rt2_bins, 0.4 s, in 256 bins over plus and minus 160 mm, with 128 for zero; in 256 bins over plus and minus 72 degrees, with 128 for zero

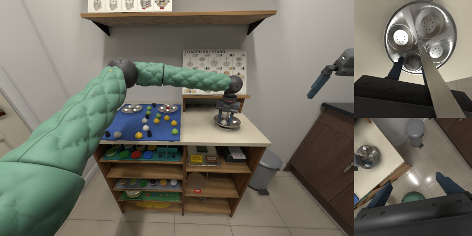R 571 -361 281, 33 -9 -94, -26 -97 0, 110. L 778 -111 44, 0 0 -100, -33 -94 0, 46. Base. Camera 149 17 397, 85 21 -49, 23 -97 -1

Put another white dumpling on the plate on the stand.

0 128 128 128 128 128 128 0 116 160 157 128 128 134 149 128 128 128
